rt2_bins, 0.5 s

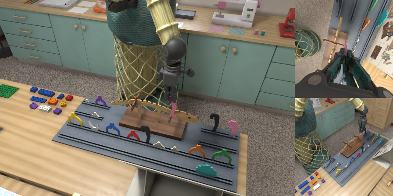R 750 -258 259, 0 0 -100, 71 -70 0, 6. Base. Camera 1408 -691 935, -68 33 -66, 45 89 -1

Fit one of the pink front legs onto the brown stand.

0 130 131 70 128 128 128 255 128 128 128
